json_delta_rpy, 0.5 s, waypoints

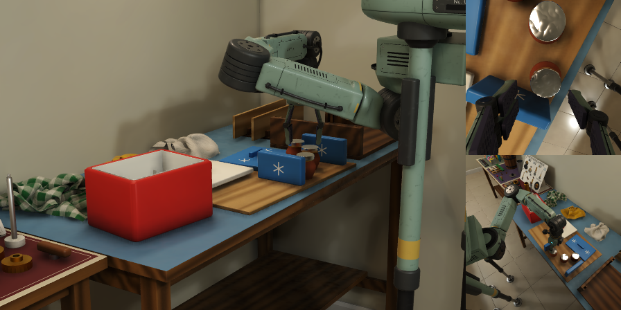R 573 -90 122, 0 0 -100, -85 -52 0, 64. Base. Camera -694 1450 596, 68 -69 -25, -71 -70 -2

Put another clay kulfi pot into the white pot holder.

{"arm": {"position": {"x": -1.4, "y": -5.6, "z": -0.6}, "rotation": {"roll": -0.3, "pitch": -0.1, "yaw": 0.1}}, "base": {"forward": -0.5, "left": -0.2, "turn_left": 0.0}}
